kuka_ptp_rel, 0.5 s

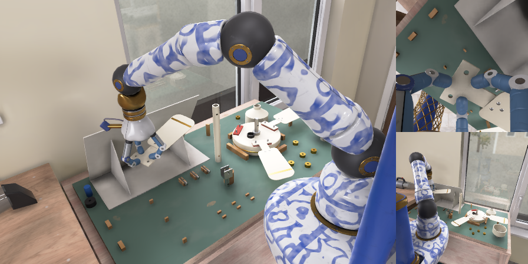R joints -52 39 -26 82 15 61 95, 511 302 226, 7 -2 -100, 33 -94 4, 31, tips 0 -25 132, 20 12 132, -20 12 132. Torso joints 568. Base. Camera -174 554 733, 72 -47 -52, -58 -81 -8

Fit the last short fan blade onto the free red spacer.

PTP_REL {A1 8.27, A2 -8.49, A3 -0.92, A4 5.04, A5 -3.85, A6 3.29, A7 -25.34}
GRIP(16.4)
